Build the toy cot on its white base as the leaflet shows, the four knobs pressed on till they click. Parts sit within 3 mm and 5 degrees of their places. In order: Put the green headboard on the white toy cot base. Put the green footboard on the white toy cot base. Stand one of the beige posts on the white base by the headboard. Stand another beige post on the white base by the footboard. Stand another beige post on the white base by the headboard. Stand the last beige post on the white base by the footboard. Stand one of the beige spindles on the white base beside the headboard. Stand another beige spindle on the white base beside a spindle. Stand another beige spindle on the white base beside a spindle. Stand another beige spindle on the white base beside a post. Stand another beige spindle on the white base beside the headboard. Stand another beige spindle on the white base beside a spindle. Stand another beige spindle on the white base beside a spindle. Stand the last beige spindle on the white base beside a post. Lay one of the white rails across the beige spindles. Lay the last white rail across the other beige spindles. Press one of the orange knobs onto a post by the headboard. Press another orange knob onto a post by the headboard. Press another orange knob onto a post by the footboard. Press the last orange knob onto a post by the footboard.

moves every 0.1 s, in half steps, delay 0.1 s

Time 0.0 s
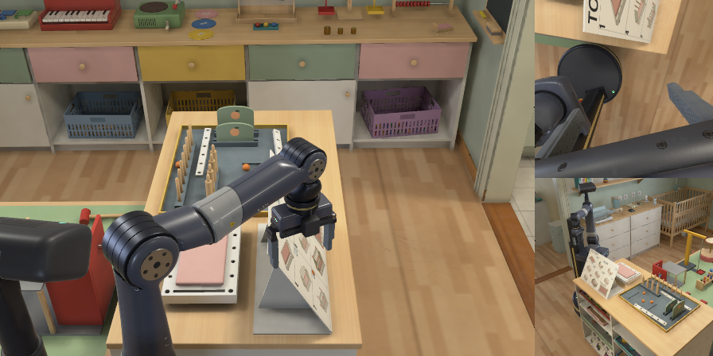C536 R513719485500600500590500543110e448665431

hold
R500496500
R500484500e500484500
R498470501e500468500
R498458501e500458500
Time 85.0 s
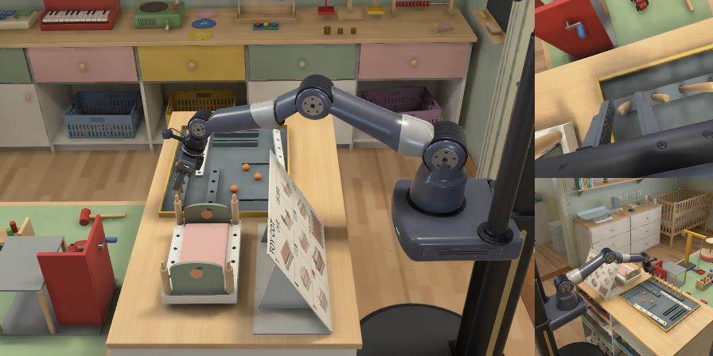C536 R425779630458591500501500600030e528697614

R502498499500500500470
hold
hold
hold
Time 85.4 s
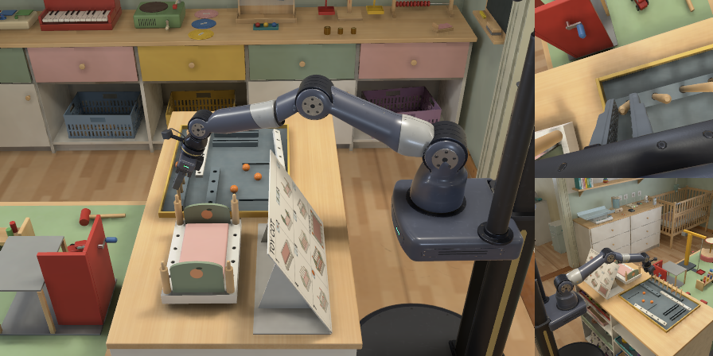C536 R424779629458591500501500600013e528697613

hold
hold
R503488500
R503454500
R502420499
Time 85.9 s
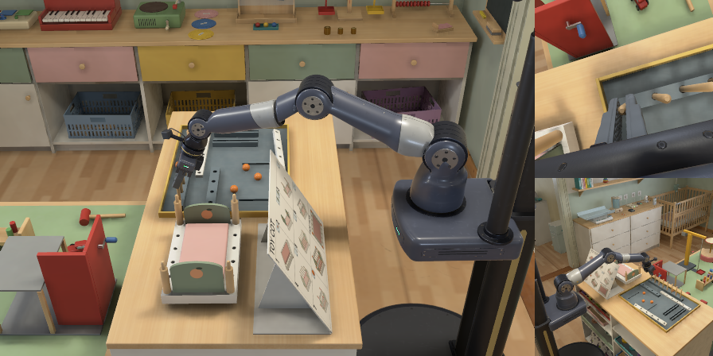C536 R424779629458591500501500600009e528697613

R504400492
R504394479
R504396459
R504408439
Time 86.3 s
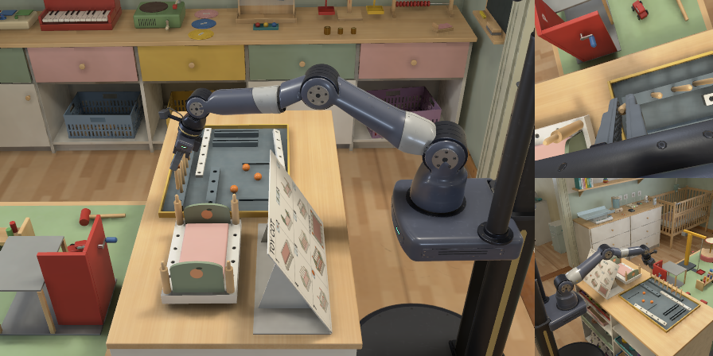C536 R425759627458591500501500600009e531688612

R505428418
R506444402
R508464395
R507478391
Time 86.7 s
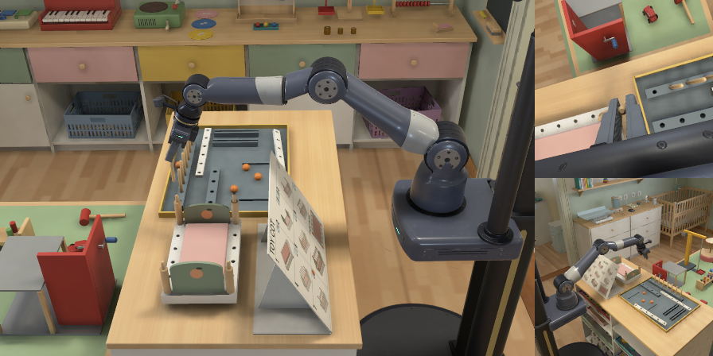C536 R425743611458591501501500600009e534680603

R506492390500498500500
R506506390
R507516388
R506522390
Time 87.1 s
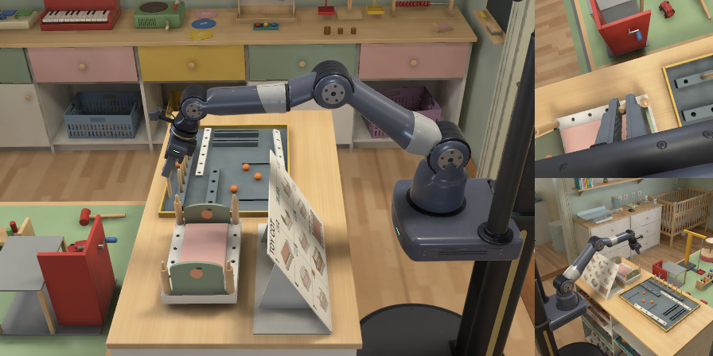C536 R427741587458591500500499600009e535678592

R505530392
R506536397
R506546400
R506554407
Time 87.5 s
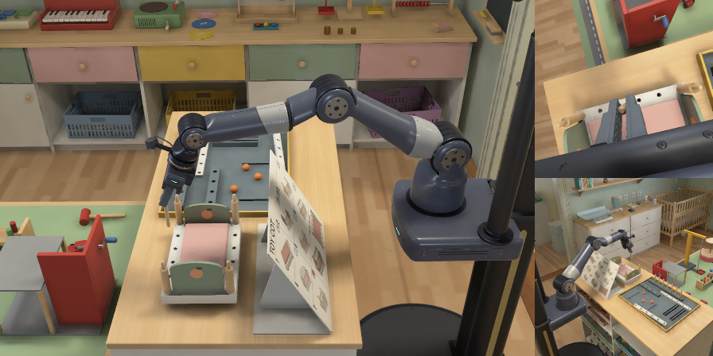C536 R428748563458591500500499600009e535682580

R507568417
R504570436
R502560463
R502542486498498501500
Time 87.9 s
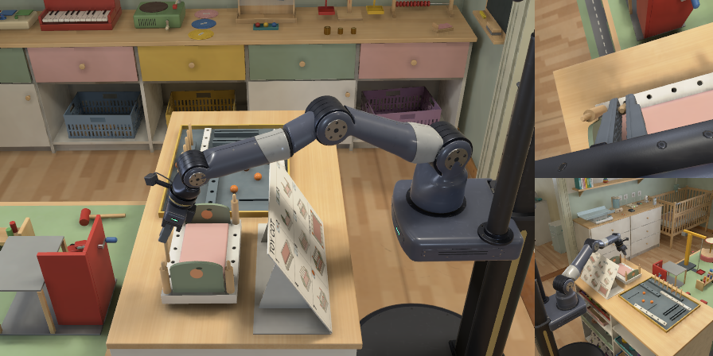C536 R429762545458591501500499600009e532691570

R503520498
hold
hold
hold
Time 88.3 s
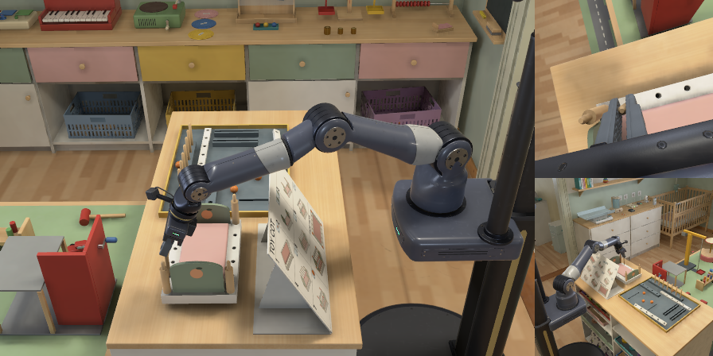C536 R429768542458591500499500600009e532694569

R502498503
R504502505
R504506505
R504508505
R502510503
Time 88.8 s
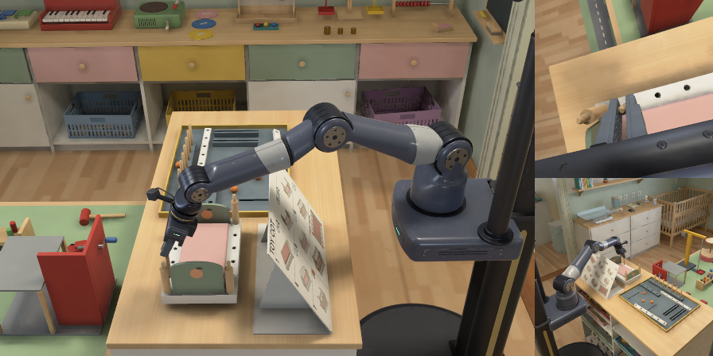C536 R429769543458591500499500600009e532693569

R501510502
R501510502
R502508503
R502508503
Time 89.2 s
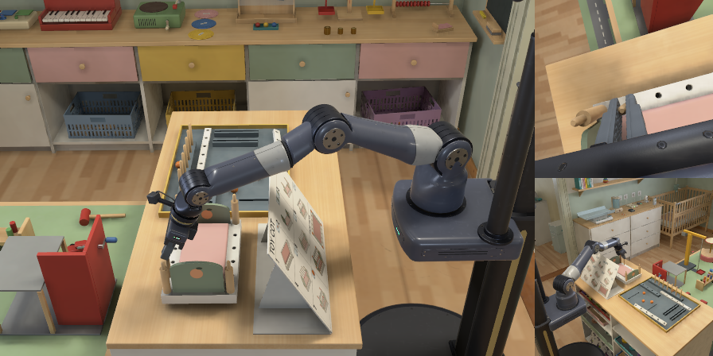C536 R429772543458591500499500600009e531694569

R502510503
R501510502
R501510502
R503508500
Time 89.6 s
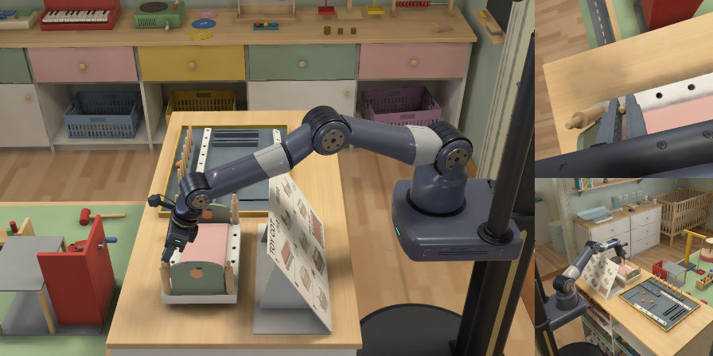C536 R429774543458591499499500600009e531695569

R504504502
hold
hold
R501500502500502500521
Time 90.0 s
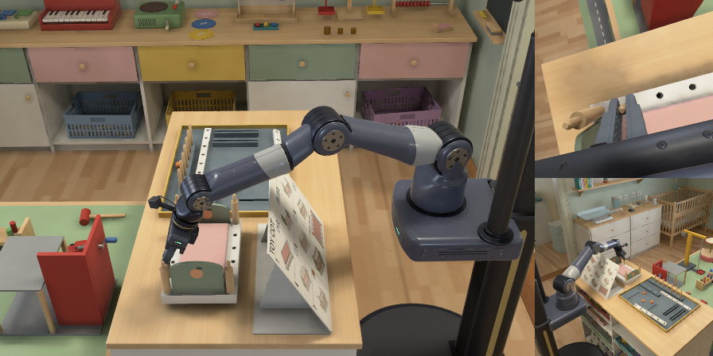C536 R429775543457590500499500600009e531696569

hold
hold
hold
hold
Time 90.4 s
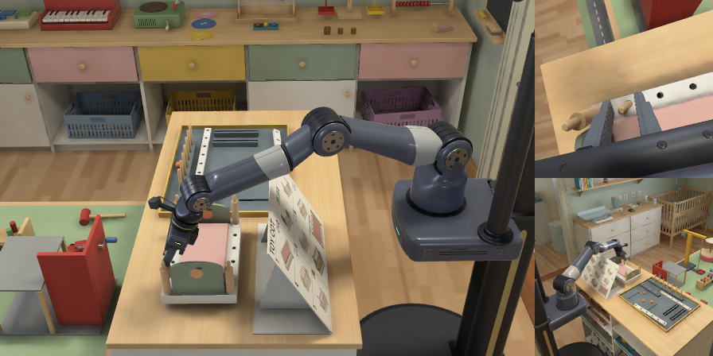C536 R429775543458591500500500600030e531696569

hold
R502490503
R502458503
R503430510
R500426540
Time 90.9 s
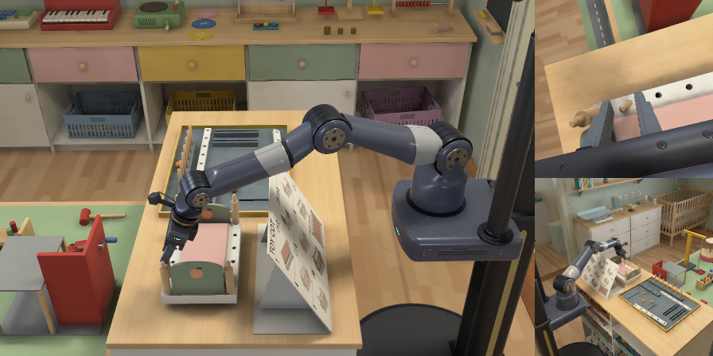C536 R429770543457590500500500600030e531694569

R499446571500502500500
R498464592499504498500
R498478602499504498500
R497488608500504500500
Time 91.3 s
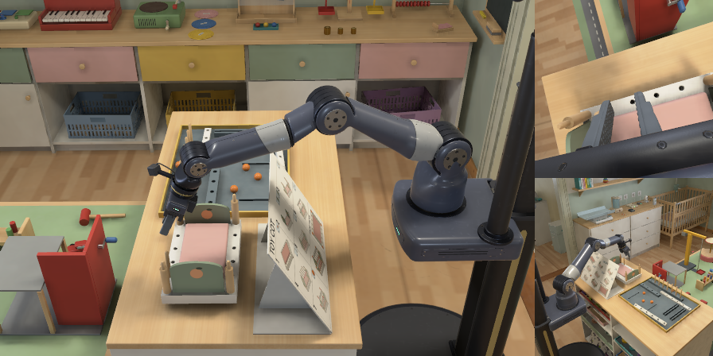C536 R428759559458591501502500600030e533686576

R499494607500504500500
R499496607500506500500
R499500607
R497500608501504502500
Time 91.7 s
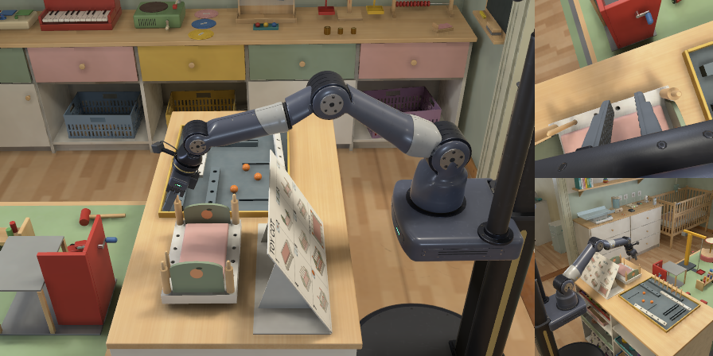C536 R427759582458591502505500600030e533682587

R498502605500506500500
R498506605
R498508605502504499500
R498508605501506502500
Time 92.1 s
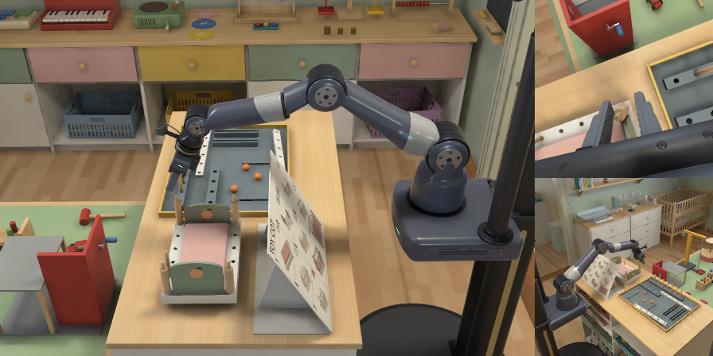C536 R426760605458591503508500600030e532682598

R498510605
R498512605500504500500
R499518604500506500500
R500528598
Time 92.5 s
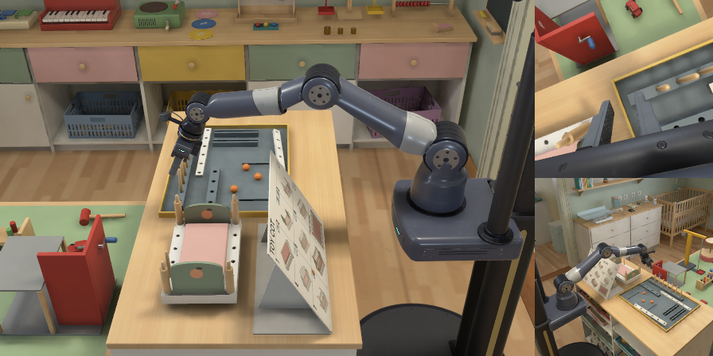C536 R425763628458591505512500599030e531687609

R499536581500504500500
R499550548
R500556513
R502552499
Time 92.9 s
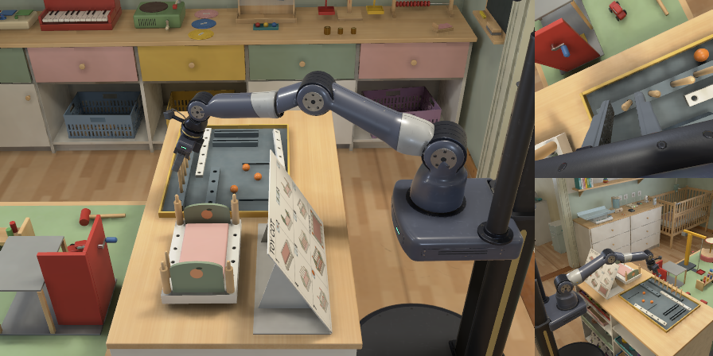C536 R424772642459591506514500599030e529696618

R502538499
R502520499
hold
hold
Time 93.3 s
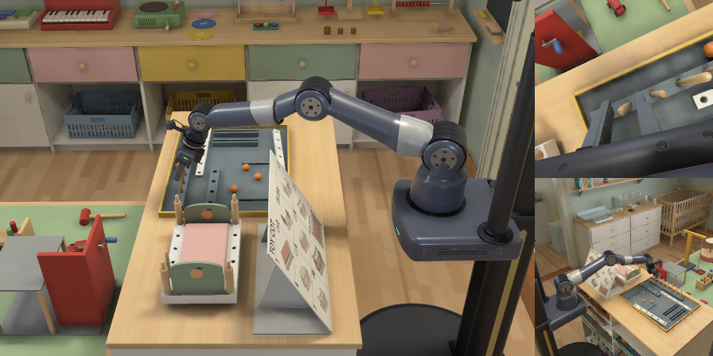C536 R424779642458591506514500599030e527701618

hold
hold
R503498500500500500470
hold
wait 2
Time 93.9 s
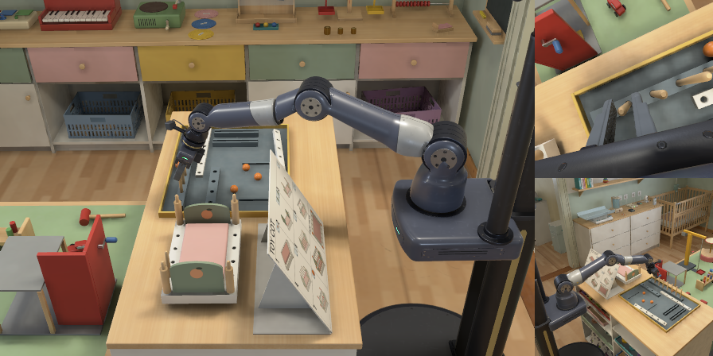C536 R424779642458591506514500599018e527700618

hold
hold
R503490500
R503456500
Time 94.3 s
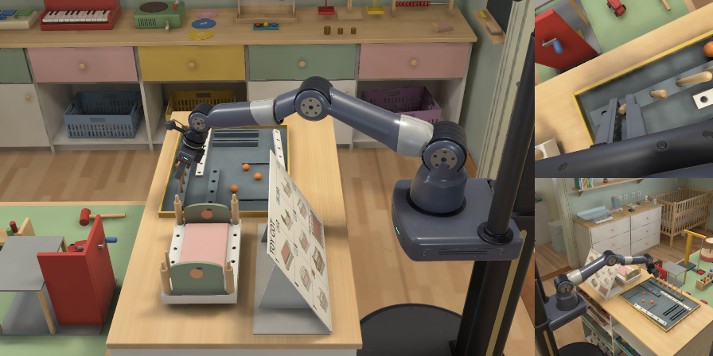C536 R424779641459591506514500599009e527700618

R503420498
R503396488
R502396473500498500500
R503402452
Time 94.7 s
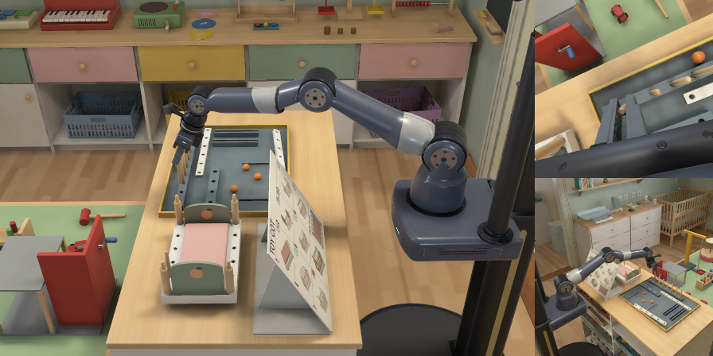C536 R425762640458591506514500599009e530693617

R504414434500496500500
R506428412
R507446404500496500500
R507460394500494500500
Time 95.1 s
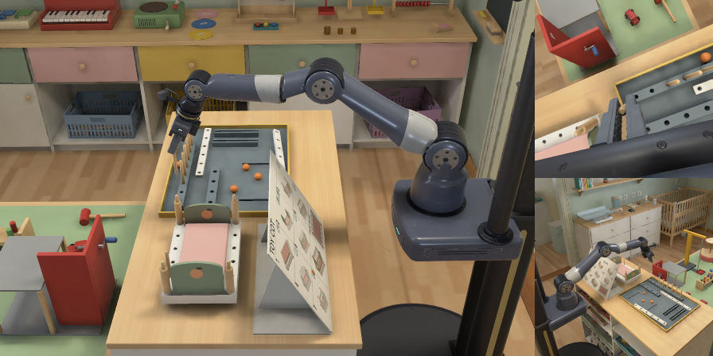C536 R425745624458591505511500599009e533683610

R508472393500494500500
R506486390500494500500
R506494390499494498500
R506506387499494498500
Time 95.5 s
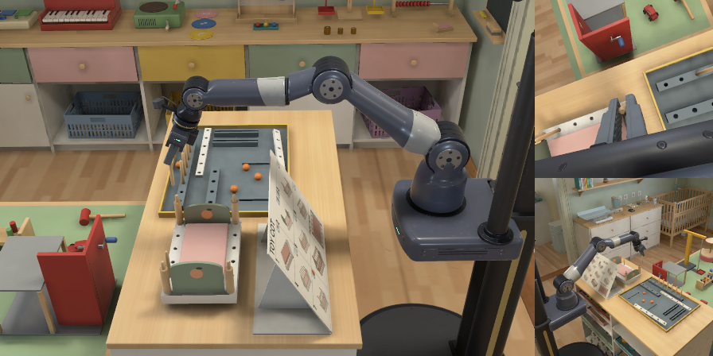C536 R426740600458591503507500600009e535677599

R507514391500494500500
R508524393500494500500
R507534394498494501500
R506550402
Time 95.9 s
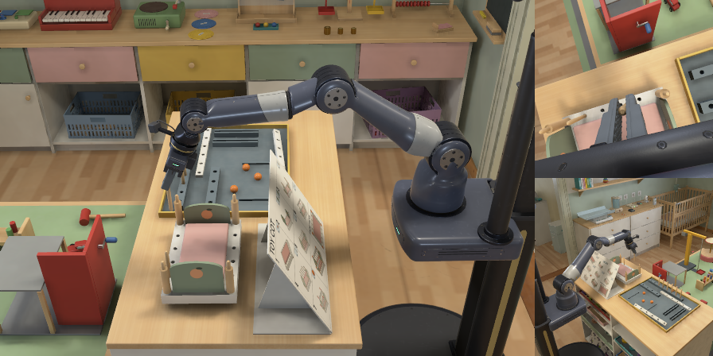C536 R428744576458591501502500600009e536678588

R506564412500496500500
R505576431500496500500
R503580452
R503568475
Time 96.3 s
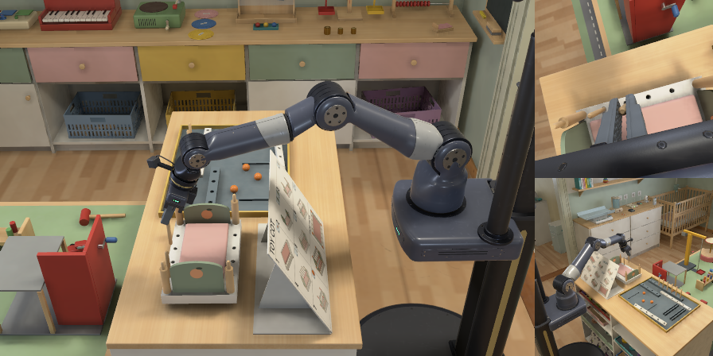C536 R429759558458591500500500600009e534684578

R501544492500498500500
R503518500
R503504500
R501496502
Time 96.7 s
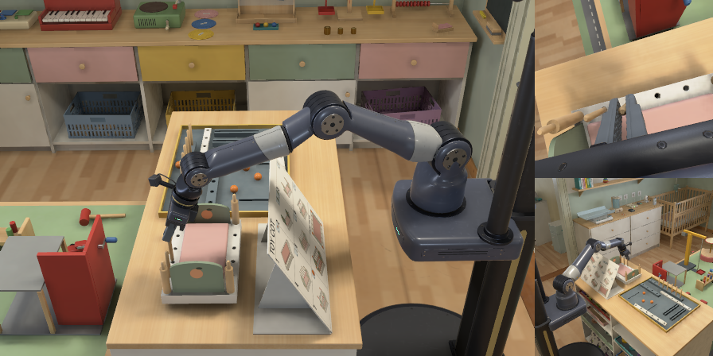C536 R429768556458591500499499600009e532689576

hold
R502498503
R502502503
R502506503
R504510502
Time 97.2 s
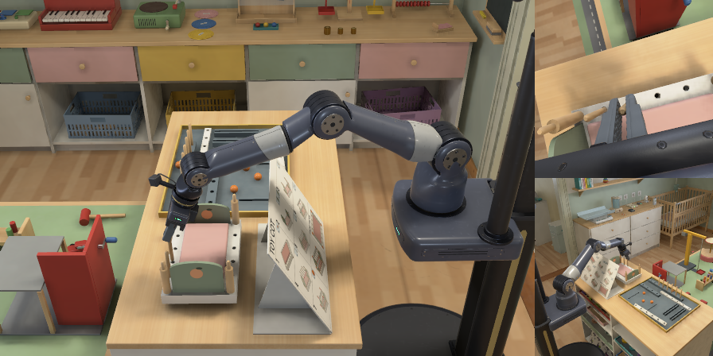C536 R429768556458591500499500600009e532689576

R504510502
R501508502
R501508502
R501510502
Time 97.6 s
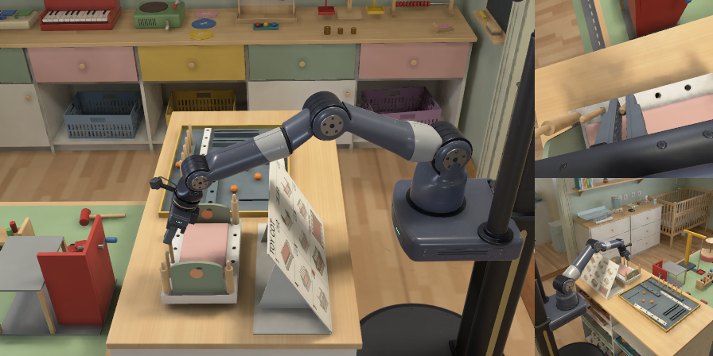C536 R429771556458591500499500600009e531690576

R501512502
R501510502
R503508500
R503508500
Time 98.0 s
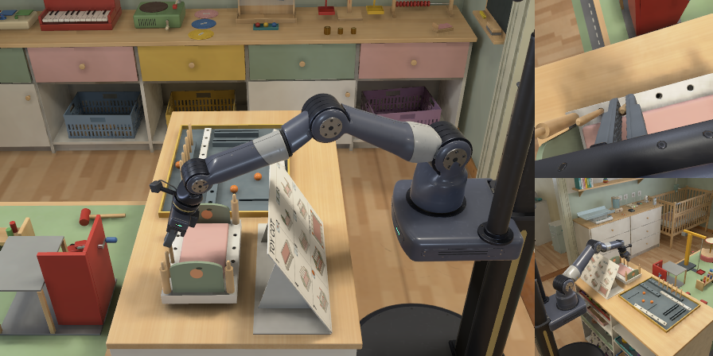C536 R429773556459591500499500600009e531691576

R502508503
R502506503
hold
hold
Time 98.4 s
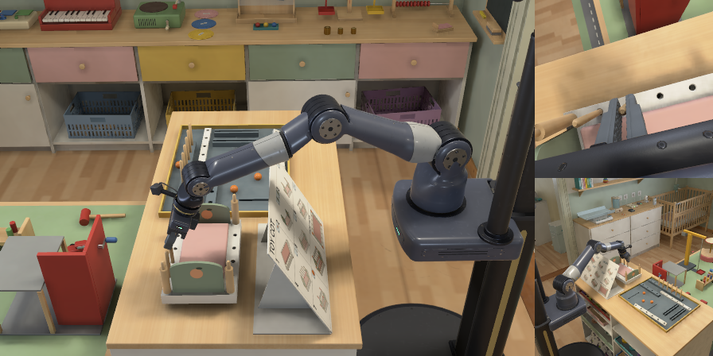C536 R429775556458591500499500600009e530691576

R501502502500500500521
hold
R501500502
hold
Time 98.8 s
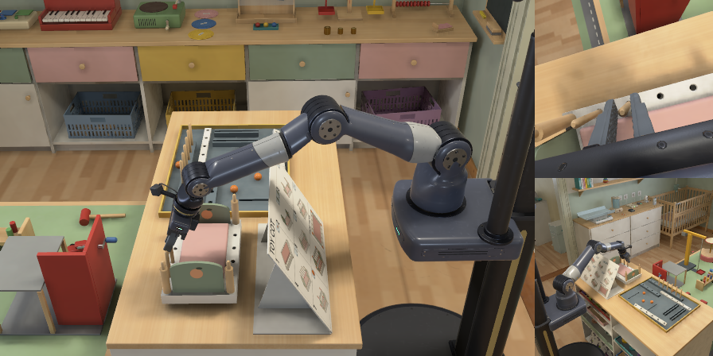C536 R429775556458591500499500600024e530692576

hold
hold
R501490502
R503458500
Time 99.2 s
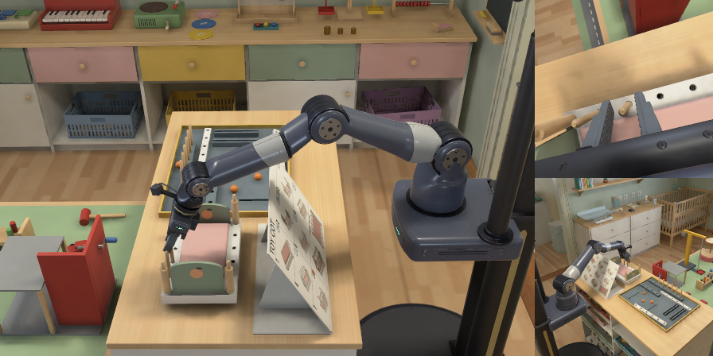C536 R429775556458591500499500600030e530692576

R503430510
R502430539
R501446570500500503500
R498464592
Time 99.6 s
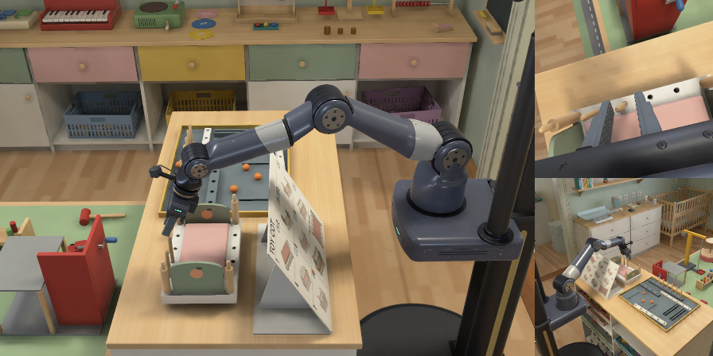C536 R429763561458591500499500600030e533686578

R497478601500502503500
R498490602
R499494604500500503500
R498496605500500503500
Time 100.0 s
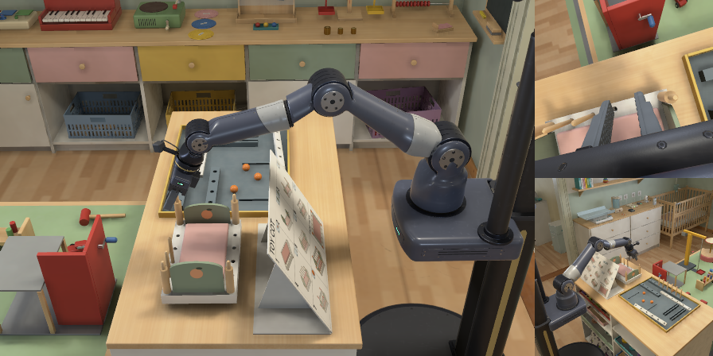C536 R427758583456590500500500600030e534680588

R498500605500500503500
R498500605501500504500
R499502604
R498504602500502503500
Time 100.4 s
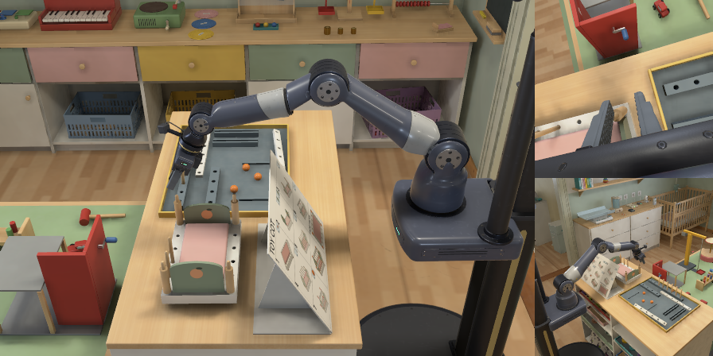C536 R426759606454589500500500600030e534680600

R498508602500502503500
R498510602500500503500
R498510602501500504500
R498514602
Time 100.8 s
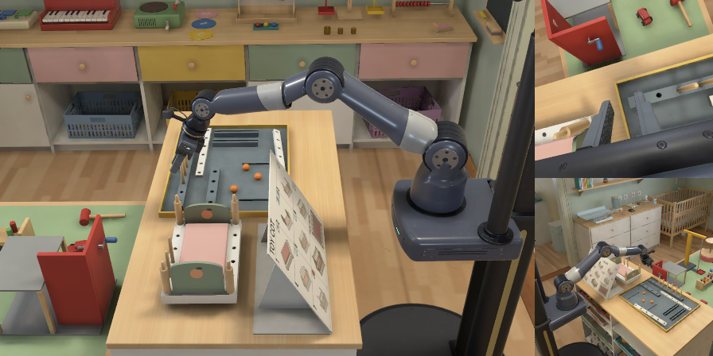C536 R425761628452588500500500600030e533683611

R498516600500500503500
R498526595500500503500
R498536580
R501550547501502502500
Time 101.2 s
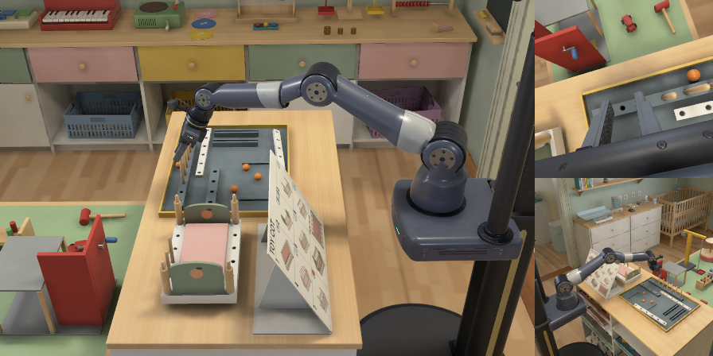C536 R424766649451587500500500600030e532692622

R503556513
R502552499
R502540499
R502518499
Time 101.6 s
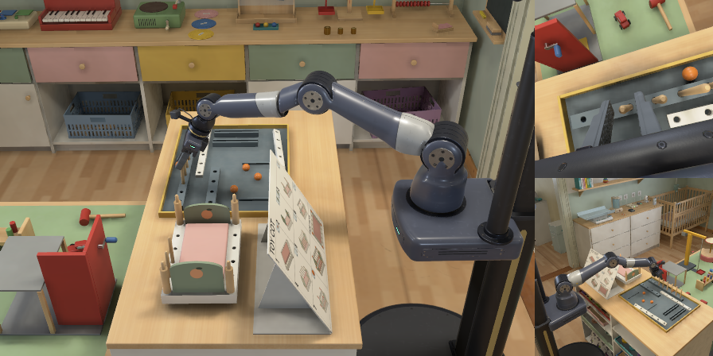C536 R424777653450587500501500600030e530700626

hold
R502498499
hold
hold
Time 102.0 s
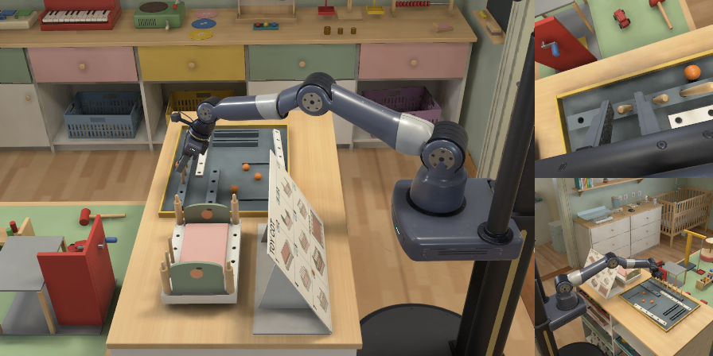C536 R424779653450587500501500600030e530701626

R502498499498500501470
hold
hold
hold
